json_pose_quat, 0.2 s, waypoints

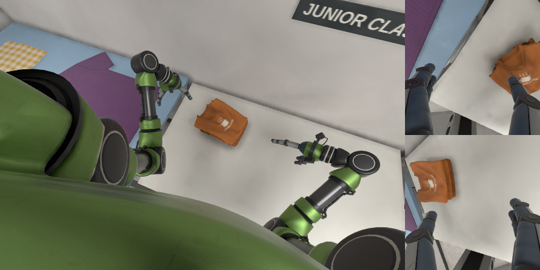R 439 -223 200, 17 42 -89, -11 -89 -44, 126, tips 0 -75 146, 12 74 147, -12 74 147. L 484 327 222, 0 0 -100, 51 -86 0, 126, tips 0 75 145, 12 -74 147, -12 -74 146. Base. Camera 88 23 884, 38 15 -91, 38 -93 0
{"right": {"position": [0.439, -0.223, 0.200], "rotation": [0.222, -0.970, 0.071, -0.071], "gripper": 0.126, "thumb": [0.000, -0.075, 0.146], "index": [0.012, 0.074, 0.147], "middle": [-0.012, 0.074, 0.147]}, "left": {"position": [0.484, 0.327, 0.222], "rotation": [0.000, 0.964, 0.267, 0.000], "gripper": 0.126, "thumb": [0.000, 0.075, 0.145], "index": [0.012, -0.074, 0.147], "middle": [-0.012, -0.074, 0.146]}, "base": [0.000, 0.000, 0.000]}

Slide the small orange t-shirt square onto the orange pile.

{"right": {"position": [0.439, -0.223, 0.201], "rotation": [0.221, -0.970, 0.071, -0.070], "thumb": [0.000, -0.074, 0.146], "index": [0.012, 0.073, 0.147], "middle": [-0.012, 0.073, 0.147]}, "left": {"position": [0.483, 0.328, 0.222], "rotation": [-0.001, 0.964, 0.266, 0.000], "thumb": [0.000, 0.074, 0.145], "index": [0.012, -0.074, 0.146], "middle": [-0.012, -0.073, 0.147]}, "base": [0.000, 0.001, 0.000]}
